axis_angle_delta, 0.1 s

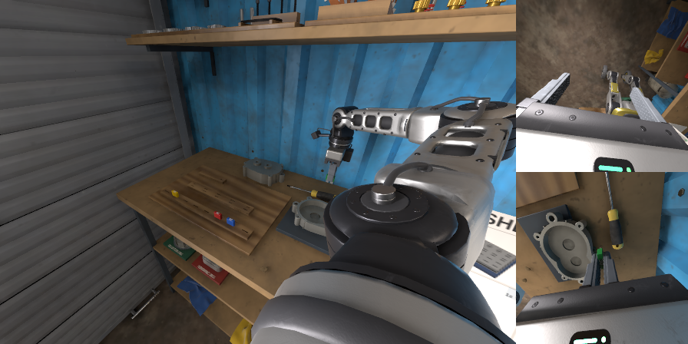R 165 -686 137, 0 0 -100, 0 -100 0, 8. L 340 301 354, 0 0 -100, 0 -100 0, 110. Base. Head -58 32. Camera 87 -76 506, 45 -72 -53, -85 -53 0

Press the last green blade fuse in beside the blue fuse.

right position: -3.8 -2.6 -0.1; rotation: -0.80 0.52 -0.28 0.2; gripper: 0.0
left position: 0.0 0.0 0.0
head: 0.1 0.0
